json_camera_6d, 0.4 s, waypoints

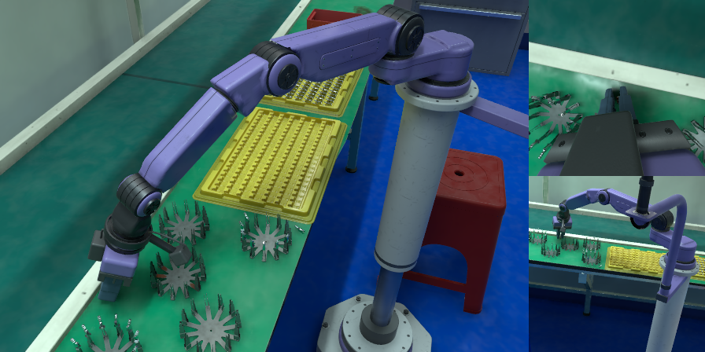R -256 186 812, -37 74 56, -6 -63 78, 13. Camera 673, 0 -78 -62
{"arm": {"position": [-0.256, 0.186, 0.812], "rotation": [-0.926, -0.253, -0.280, -0.064, -0.625, 0.778], "gripper": 0.013}}

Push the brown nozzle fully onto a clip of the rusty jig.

{"arm": {"position": [-0.256, 0.186, 0.813], "rotation": [-0.926, -0.253, -0.280, -0.064, -0.625, 0.778], "gripper": 0.000}}
